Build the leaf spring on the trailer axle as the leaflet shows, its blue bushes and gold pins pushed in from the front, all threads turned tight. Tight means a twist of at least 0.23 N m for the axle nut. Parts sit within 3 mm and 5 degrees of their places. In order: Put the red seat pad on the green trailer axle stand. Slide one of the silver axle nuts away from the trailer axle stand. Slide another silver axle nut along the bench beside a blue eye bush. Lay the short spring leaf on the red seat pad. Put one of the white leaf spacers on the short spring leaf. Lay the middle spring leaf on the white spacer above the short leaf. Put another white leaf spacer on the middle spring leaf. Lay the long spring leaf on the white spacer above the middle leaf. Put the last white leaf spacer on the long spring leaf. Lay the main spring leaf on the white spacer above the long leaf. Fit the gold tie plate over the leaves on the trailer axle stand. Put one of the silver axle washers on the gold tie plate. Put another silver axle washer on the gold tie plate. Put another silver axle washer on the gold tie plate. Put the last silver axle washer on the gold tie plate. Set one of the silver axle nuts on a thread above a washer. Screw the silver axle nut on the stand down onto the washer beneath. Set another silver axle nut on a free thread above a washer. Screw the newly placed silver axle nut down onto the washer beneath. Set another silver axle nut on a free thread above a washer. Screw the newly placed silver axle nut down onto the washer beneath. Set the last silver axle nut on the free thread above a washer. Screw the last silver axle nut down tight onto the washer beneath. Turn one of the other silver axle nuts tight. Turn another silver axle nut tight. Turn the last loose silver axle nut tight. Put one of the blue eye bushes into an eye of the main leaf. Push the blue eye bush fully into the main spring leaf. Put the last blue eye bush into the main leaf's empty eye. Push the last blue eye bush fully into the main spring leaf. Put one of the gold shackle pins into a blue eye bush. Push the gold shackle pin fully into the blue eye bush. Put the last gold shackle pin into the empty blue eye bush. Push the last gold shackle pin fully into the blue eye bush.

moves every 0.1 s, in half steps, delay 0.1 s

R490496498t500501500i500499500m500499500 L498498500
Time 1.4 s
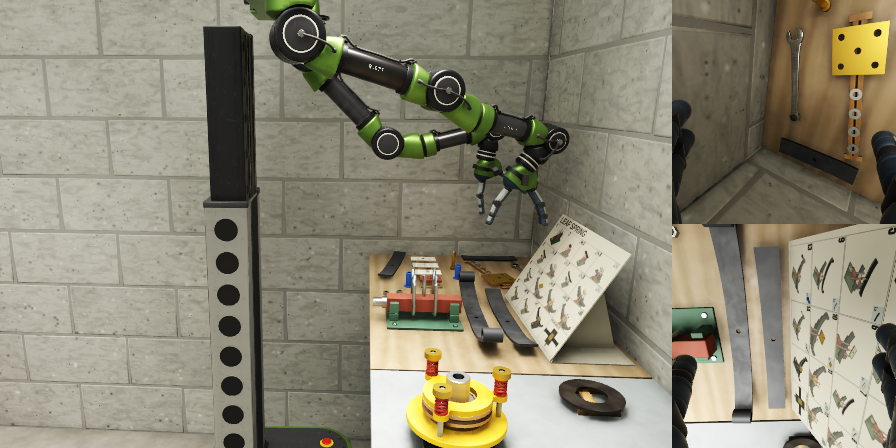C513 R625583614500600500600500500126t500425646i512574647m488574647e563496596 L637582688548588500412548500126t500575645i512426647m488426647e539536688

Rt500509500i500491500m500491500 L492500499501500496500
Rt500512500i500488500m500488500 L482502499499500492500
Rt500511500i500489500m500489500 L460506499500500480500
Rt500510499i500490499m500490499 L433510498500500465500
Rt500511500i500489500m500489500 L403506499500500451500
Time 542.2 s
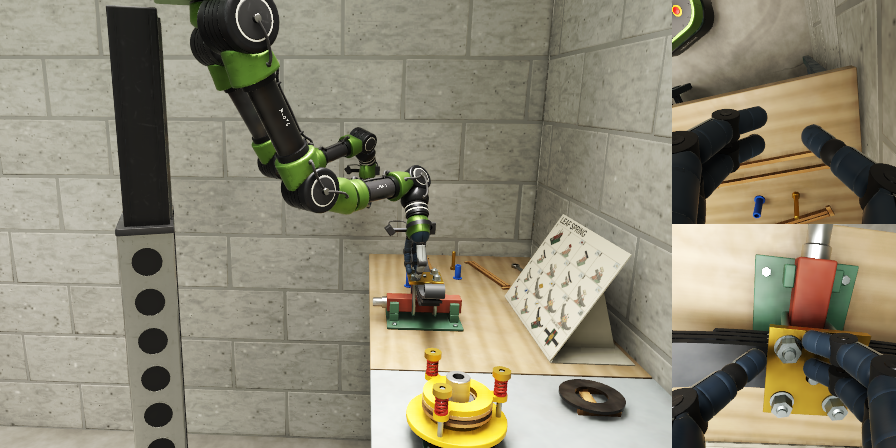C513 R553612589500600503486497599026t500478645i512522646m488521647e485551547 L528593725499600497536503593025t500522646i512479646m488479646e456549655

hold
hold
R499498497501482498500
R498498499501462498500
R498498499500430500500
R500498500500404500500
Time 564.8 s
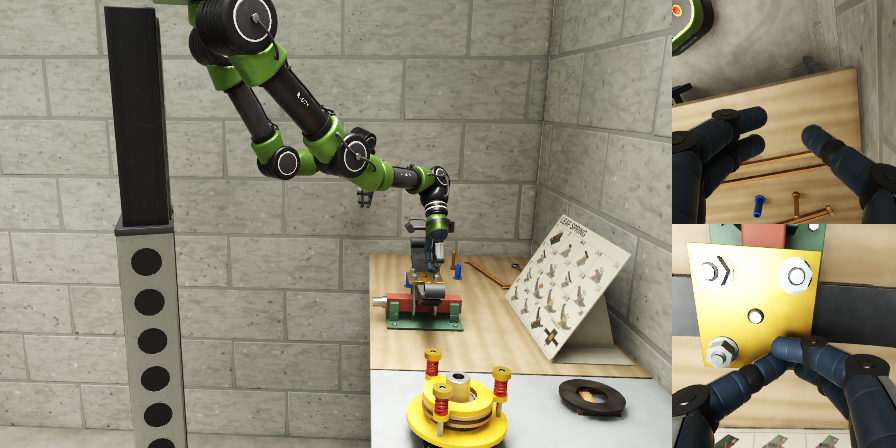C513 R567614600500600503491497600000t500494639i512500640m488514648e503533562 L528593725499600497536503593025t500522646i512479646m488479646e457549655

Rt500484506i500521506m500507498
R502502501t500481507i500524507m500507499
Rt500483505i500525507m500507499
Rt500495502i500526508m500503501
R504498500t500501500i500515504m500500501
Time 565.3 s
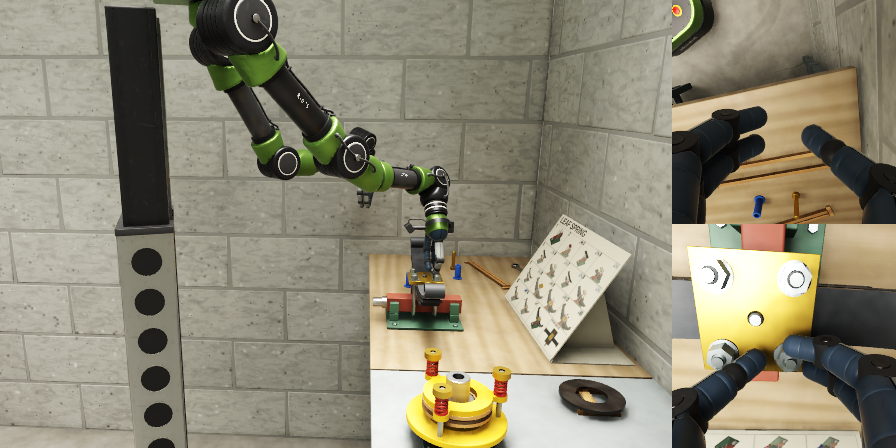C513 R567614601499600503491497600024t500477646i512515644m488521646e503534562 L528593725499600497536503593025t500522646i512479646m488479646e457549655

R501494498i500499500
R499488497i500493499m500499500
R496486498
Ri500495499
hold
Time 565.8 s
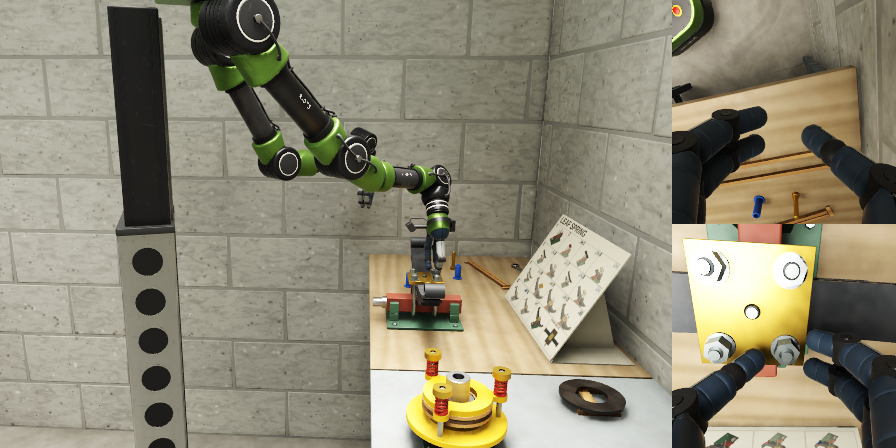C513 R568613601500600503491497600028t500477646i512524647m488521647e503534562 L528593725499600497536503593025t500522646i512479646m488479646e456549655

hold
hold
R500498496500478500500
R500498496500452500500
R497500496500416500500
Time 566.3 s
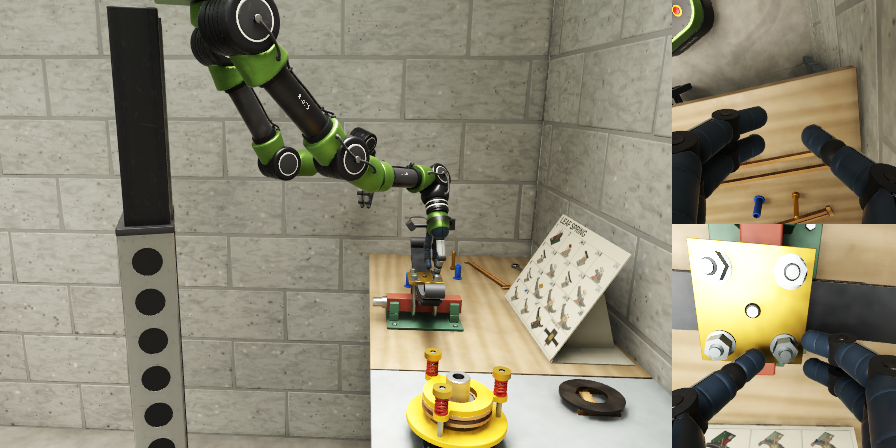C513 R568612601499600503486497599027t500477646i512521647m488521647e502535562 L528593725499600497536503593025t500522646i512479646m488479646e456549655

R496500498500398500500
R497506496500410500500
R498512495501438498500t500505500i500495500m500495500
R501512494501468498500t500506500m500494500
Ri500495500
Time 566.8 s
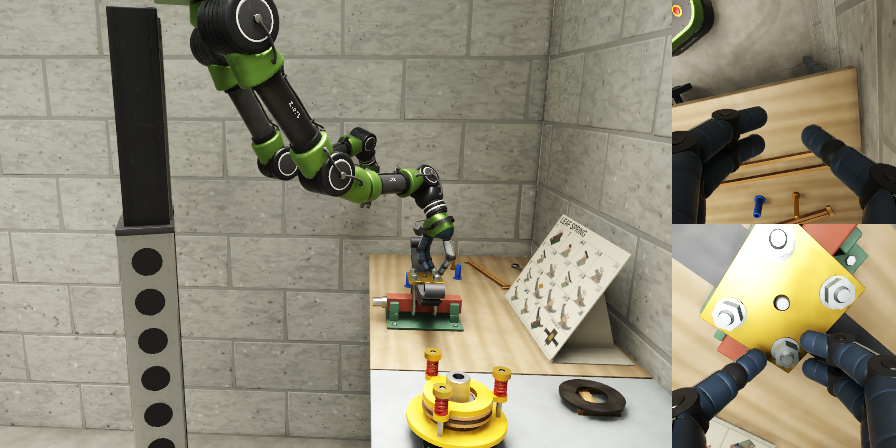C513 R568614601497600503434496575022t500480646i512519647m488519647e494543556 L528593725499600497536503593025t500522646i512479646m488479646e456549655

R499502497t500505500i500495500m500494500
Rt500505500i500495500m500499500
R496502498500500500500t500505500i500495500
Rt500505500i500494500m500500499
Rt500503500i500500499
Rt500514493i500488495m500486495
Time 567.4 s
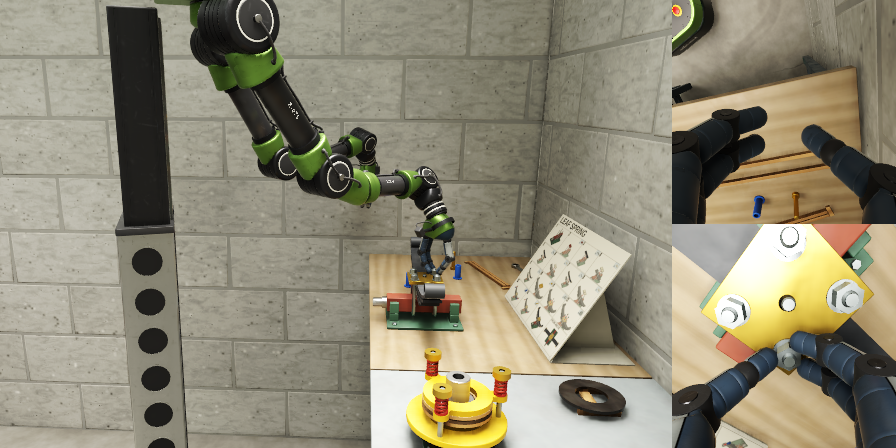C513 R568614601498600502431497573010t500487646i512512648m488517647e493544555 L528593725499600497536503593025t500522646i512479646m488479646e456549655

Rt500527483i500477488m500475489
Rt500535474i500469482m500467483
Ri500469482m500470484
Rm500470484
Rt500533477
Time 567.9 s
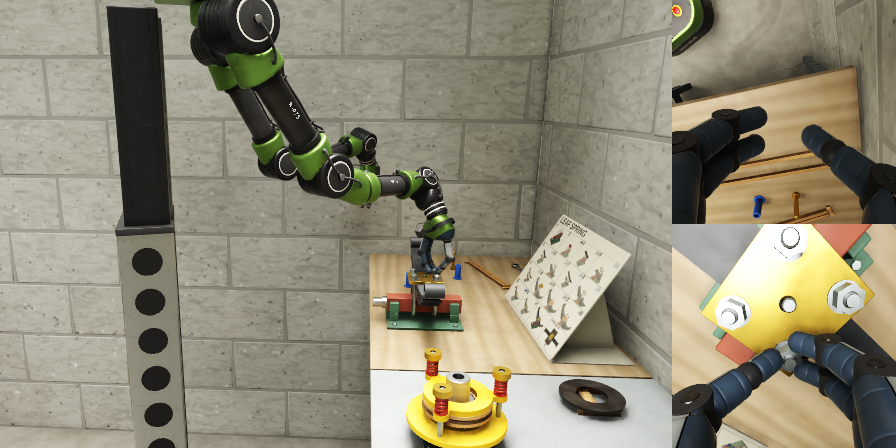C513 R568615601497600503432496573005t500490644i512512646m488514646e493544555 L528593725499600497536503593025t500522646i512479646m488479646e456549655

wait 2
R496502498499506497500
R496504498499514497500
R496506498499534497500
R496506498500552500500
R496506498498560499500
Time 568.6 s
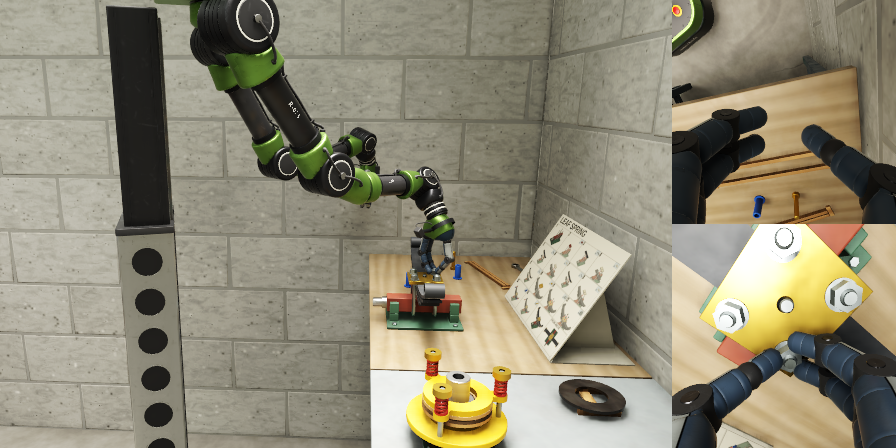C513 R568615601497600503437496577005t500490644i512511646m488514646e494543556 L528593725499600497536503593025t500522646i512479646m488479646e456549655

R496504498498554499500
R498504499499538497500
hold
Ri500473484m500467483
hold
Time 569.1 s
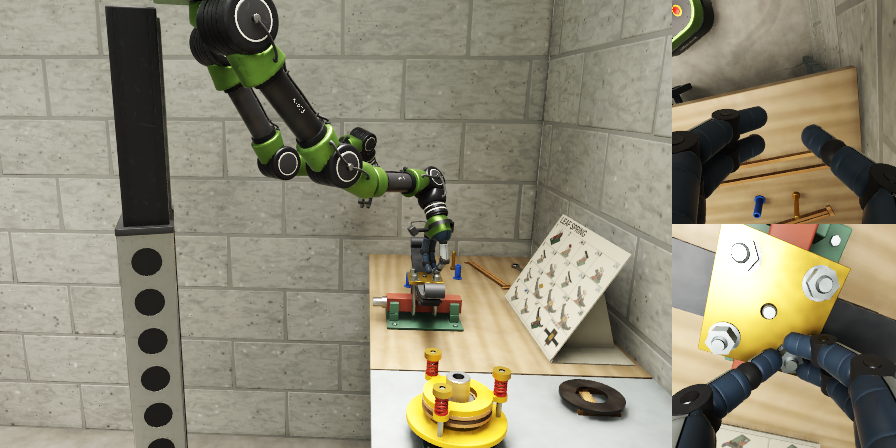C513 R567615600498600504464496593005t500490644i512508646m488515646e499539559 L528593725499600497536503593025t500522646i512479646m488479646e457549655

hold
R502502501t500518490i500487493m500482493 L507506486500504500500t500504500i500496500m500497500
R502498501t500501500i500501500m500499500 L517514466500510500500
Rt500499500i500502500m500501500 L533530434500522500500m500497500
Rt500498500i500503500m500503500 L547542405501532498500
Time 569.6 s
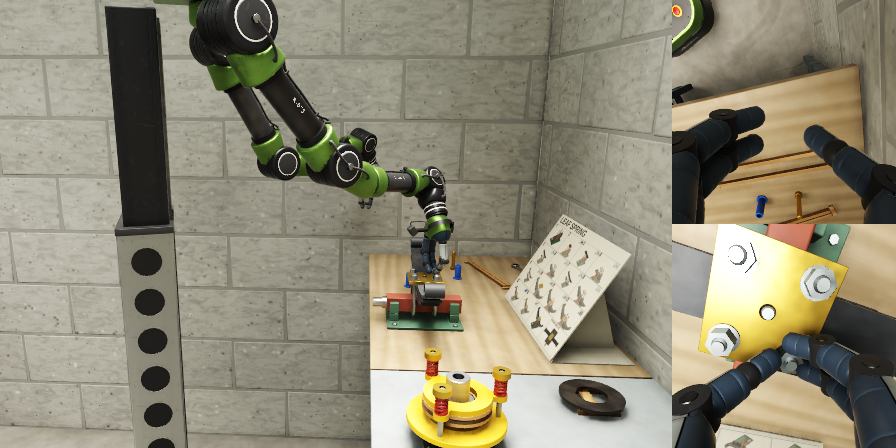C513 R567615600498600504465496594005t500489644i512508645m488516646e499539559 L529594723499600497538503592030t500524646i512477646m488477646e457549654

Rt500497500i500505500m500503500 L561552383501540498500
Rt500493500i500512501m500507500 L565558369503544499500
Rt500491501i500514501m500507500 L568560364503546499500
R501494498t500490501i500514501 L569562362501546498500
R499478497t500491502i500506501m500499500 L568562364502546496500
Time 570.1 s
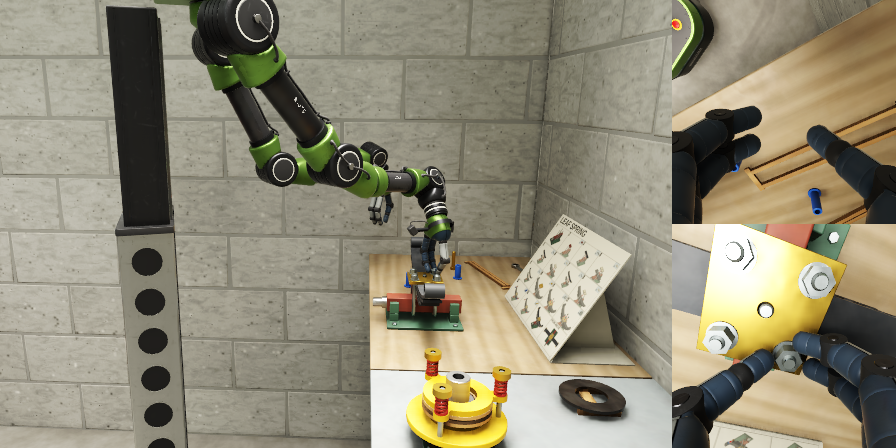C513 R568615601499600503465496594020t500483644i512517646m488522647e499538560 L541605701498600498562502579033t500526646i512476646m488476646e456552645

R497460496t500493501i500500501 L568560364502546496500
R497448496t500500501 L564558367502544496500
R496452496t500503500i500498500 L560554376499542497500
R497466496 L546542402499534497500
L534530432499524497500
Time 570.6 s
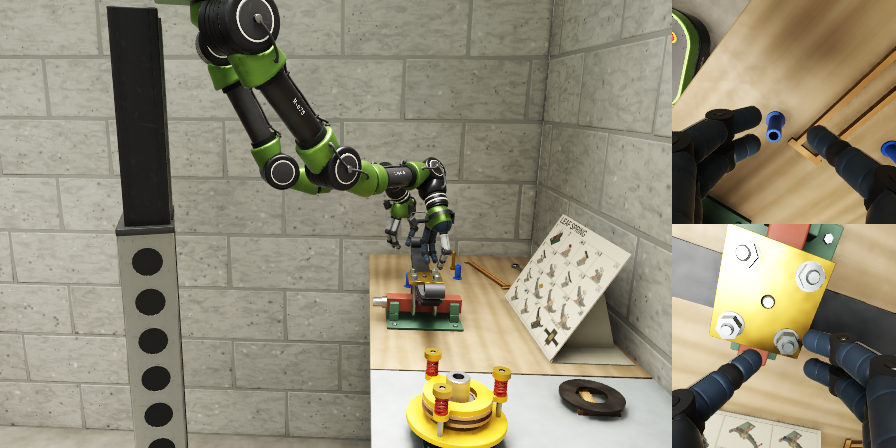C513 R568608600499600503466496594029t500476646i512522647m488521647e497540558 L555618673499600500584501554033t500526646i512475646m488476646e459552637

L519516462
hold
hold
L496498498500500500500
hold
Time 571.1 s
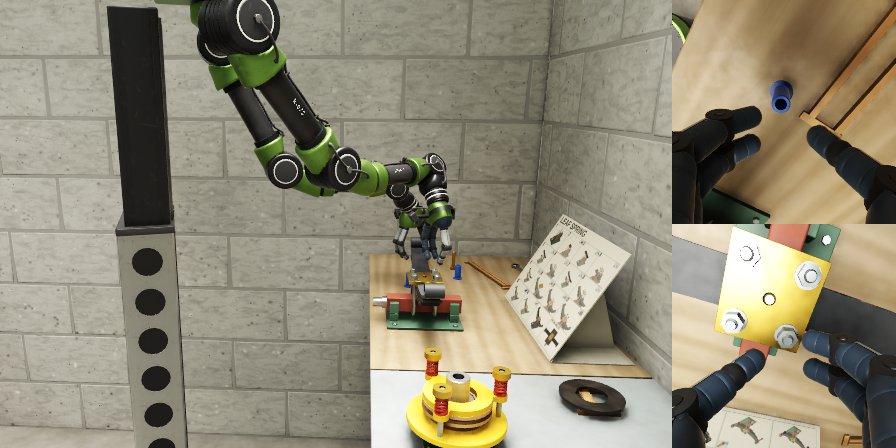C513 R568606600499600503466496594027t500477646i512522647m488521647e497540558 L560622664500600500589500545033t500526646i512475646m488476646e461551635

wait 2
L498512499
L498528499
L498552499
L498568499
L498570499
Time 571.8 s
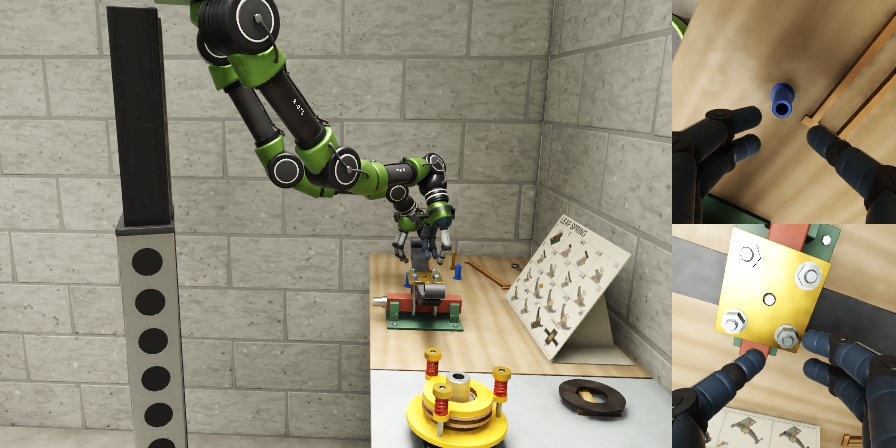C513 R568606600499600503466496594027t500477646i512522647m488521647e497540558 L560626664500600500589500545033t500526646i512475646m488476646e462551635

L498560499
L498542499
L498526499
L496514498
hold
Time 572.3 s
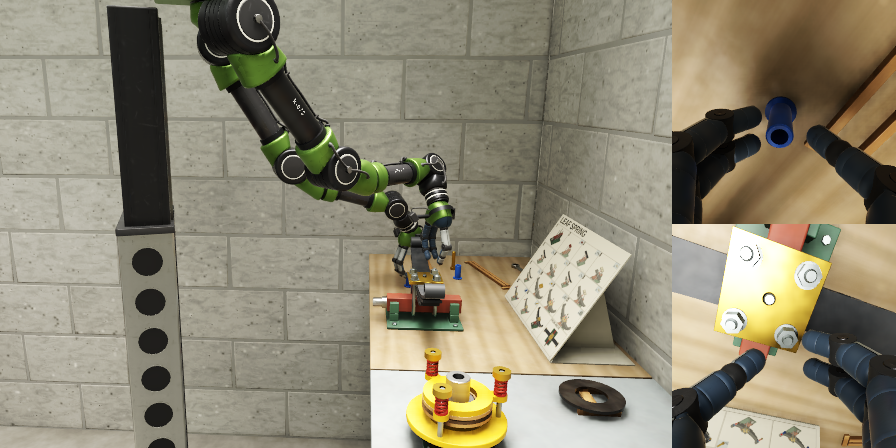C513 R568606600499600503466496594027t500477646i512522647m488521647e497540558 L560638664500600500589500545033t500526646i512475646m488476646e467548636

hold
Lt500496500i500504500m500504500
Lt500495500m500505500
Lt500495500i500504500
Lt500495500i500504500m500505500
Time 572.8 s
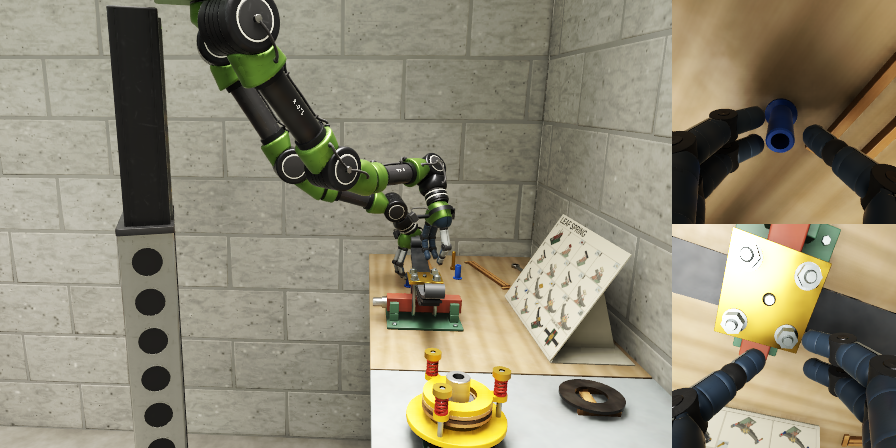C513 R568606600499600503466496594027t500477646i512522647m488521647e497540558 L560639664500600500589500545026t500522646i512478646m488479646e467548637

Lt500495500i500504500m500505500
Lt500495500i500504500m500505500
Lt500495500i500504500m500505500
Lt500495500i500504500m500505500
Lt500497500i500504500m500502500
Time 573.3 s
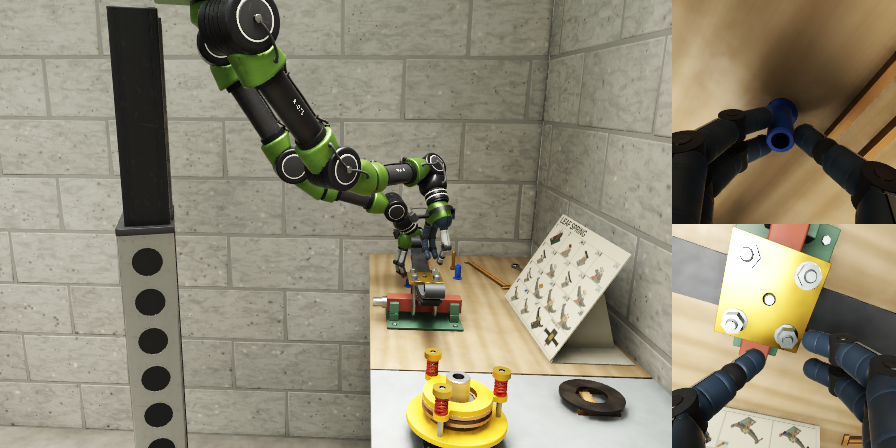C513 R568606600499600503466496594027t500477646i512522647m488521647e497540558 L560639664500600500589500545014t500515646i512484646m488485647e467548637

Lt500500499i500501501m500499500
Lt500494498i500503499m500504498
Lt500489496i500506498m500509497
Lt500490496i500506497
Li500507497
